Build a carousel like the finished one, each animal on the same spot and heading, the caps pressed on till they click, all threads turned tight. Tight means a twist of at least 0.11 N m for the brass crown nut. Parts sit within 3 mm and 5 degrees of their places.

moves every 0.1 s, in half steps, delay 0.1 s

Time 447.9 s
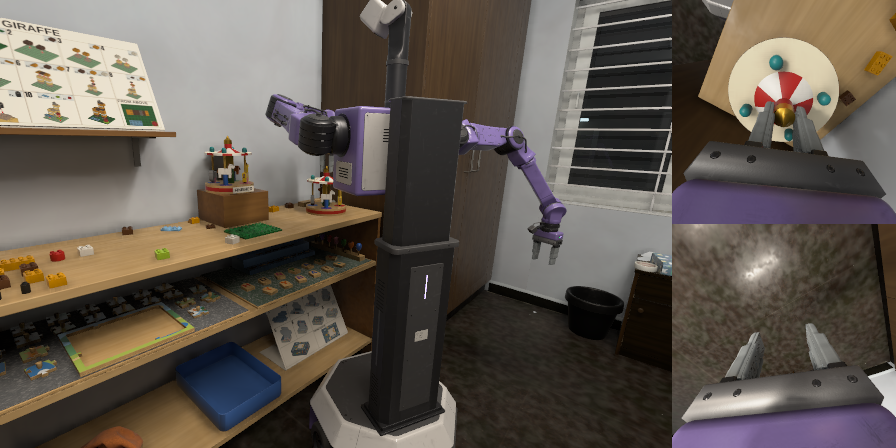C514 R715621592500600500452500588060e662501594 L489540646500600500412500547029e449481571

L500504500498646500500e491546506
L500506500498646500500
L500506500498646500500e495546505
L500506500498646500500
L500506500498646500500e496546503
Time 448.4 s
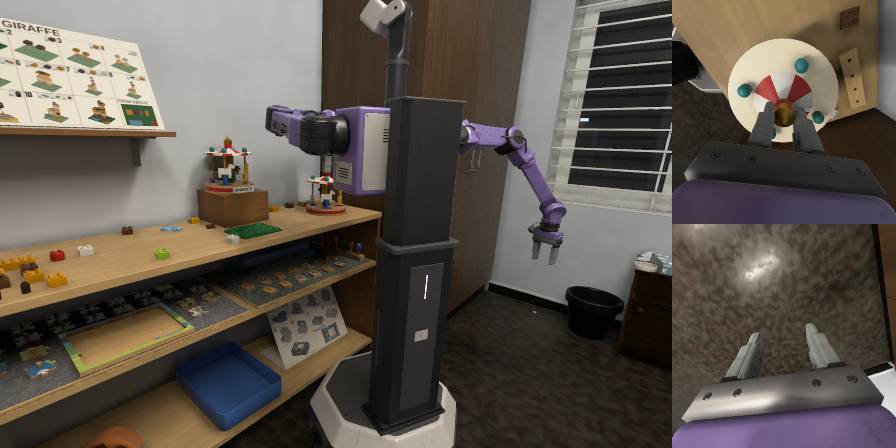C514 R715621592500600500452500588060e662501594 L489540646499600500495500600029e448490572

L500506500498646500500
L500506500498646500500e501548504
L500506498498646500500
L500506498498646500500e503546506
L500506498498646500500
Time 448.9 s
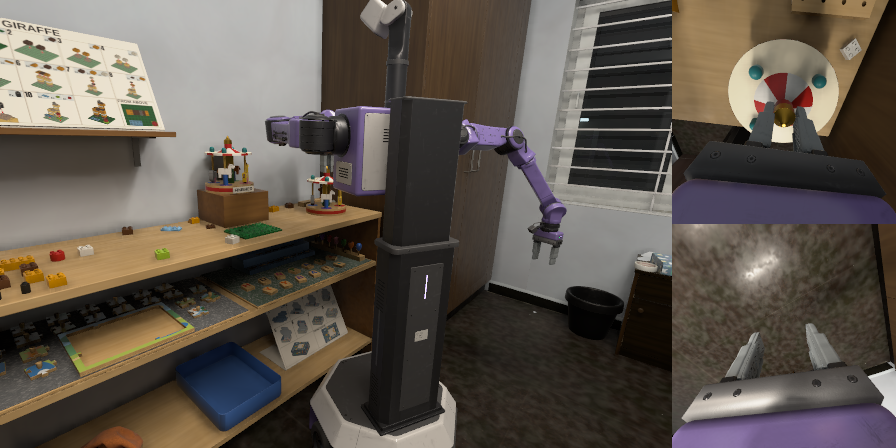C514 R715621592500600500452500588060e662501594 L489540646500600500583500556029e448498573

L500506498498646500500e509548503
L500506498498632500500
L500506498498610500500
L500506498500592500500
L500506498500580500500e509530503
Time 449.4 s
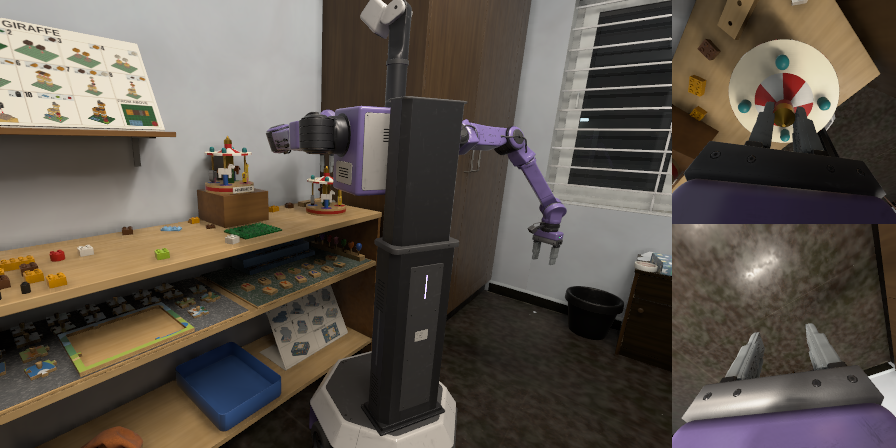C514 R715621592500600500452500588060e662501594 L489540646500600500596500472029e449505574

L500506498500576500500
L500508498498574500500
L500508498498560500500
L498508498498538500500
hold
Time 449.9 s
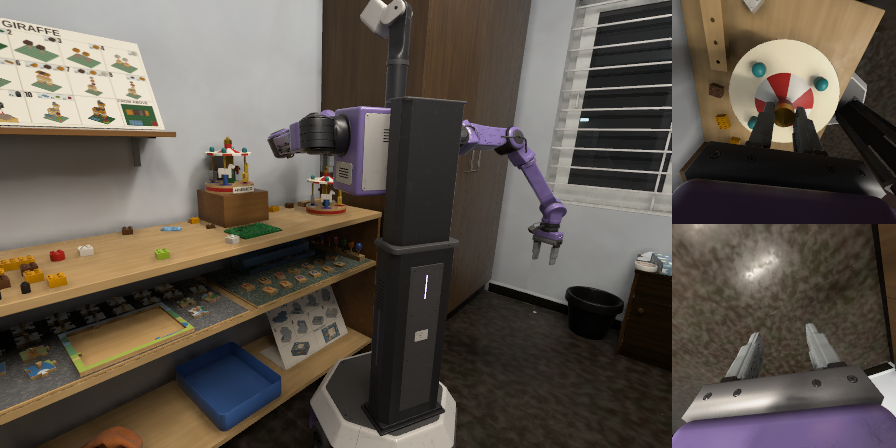C514 R715621592500600500452500588060e662501594 L489540646500600500574500432029e451509574

hold
hold
hold
L498500500500500500500
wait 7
L498500500500500500521
hold
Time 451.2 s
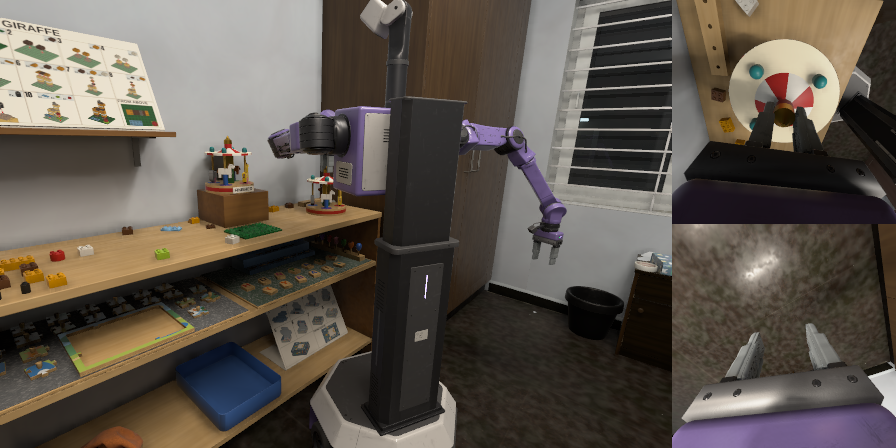C514 R715621592500600500452500588060e662501594 L489540646500600500572500431029e451509574

hold
hold
hold
L502490498
L502476498
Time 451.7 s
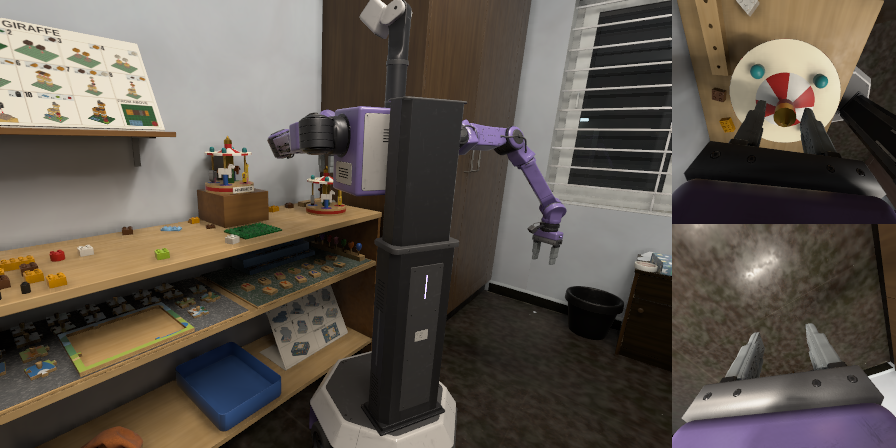C514 R715621592500600500452500588060e662501594 L489540646500600500572500431050e451508574

L501454492
L499432480
L499420454500502500500
L498420421
L494430400
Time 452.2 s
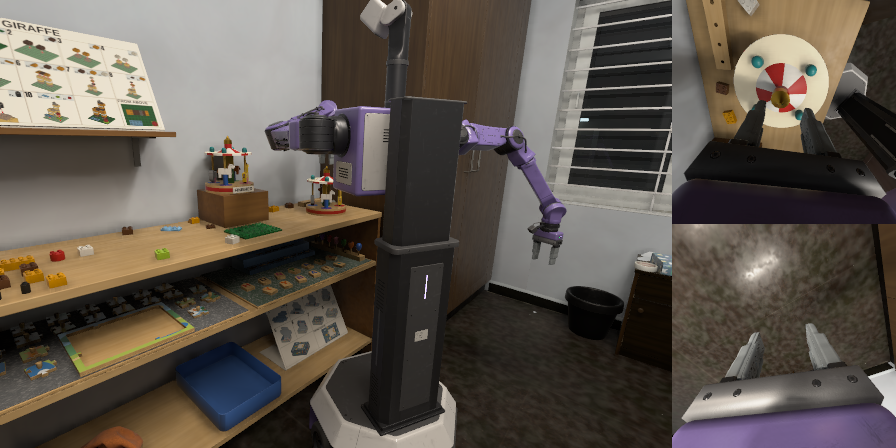C514 R715621592500600500452500588060e662501594 L489527640500600501572501430050e446499572

L494440396498500500520
L495462414
L498488438
L500506464
hold
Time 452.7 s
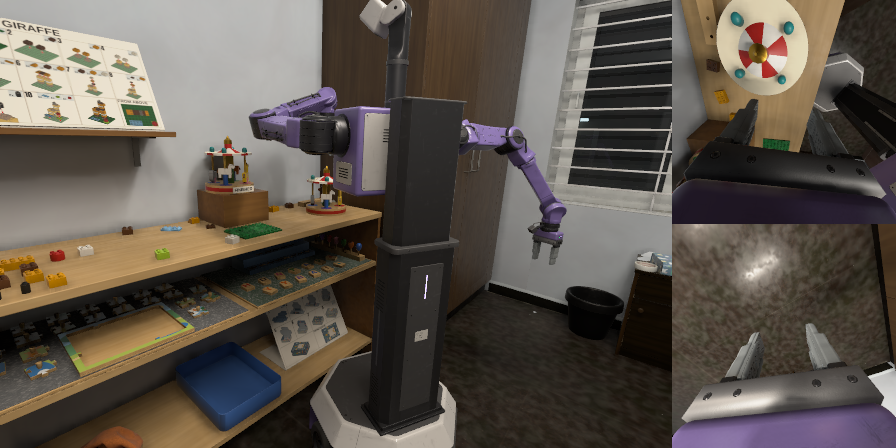C514 R715621592500600500452500588060e662501594 L488520624499600501572501430070e436492564

hold
hold
hold
hold
hold
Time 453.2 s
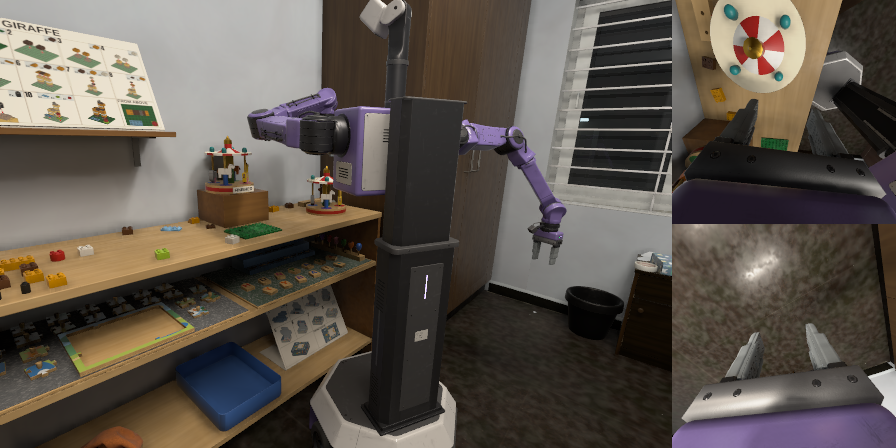C514 R715621592500600500452500588060e662501594 L488521623500600500572500430070e435492564

hold
hold
hold
hold
hold
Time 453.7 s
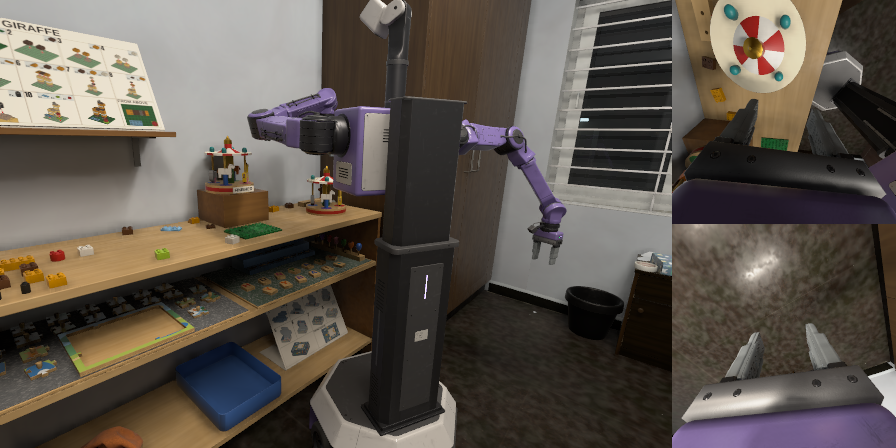C514 R715620592500600500452500588060e662501594 L488521623500600500572500430070e435492564

done
